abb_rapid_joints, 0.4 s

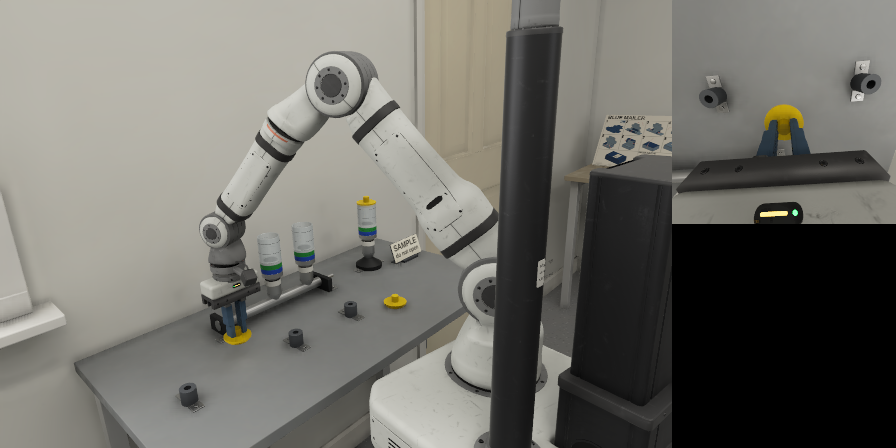R joints -33 33 107 0 40 25, 496 278 79, 0 0 -100, -14 99 0, 16. Torso joints 476. Base. Camera -382 613 585, 78 -54 -30, -58 -81 -6
MoveAbsJ [-32.6,32.9,107.1,-0.4,40.0,24.5], vmax, fine, tool0;
g_MoveTo 16.3;
Set_torso [476.1];
Set_base [0.0,0.0,0.0];

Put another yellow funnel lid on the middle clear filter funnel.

MoveAbsJ [-26.4,24.6,104.4,-0.3,51.0,18.3], vmax, fine, tool0;
g_MoveTo 0.3;
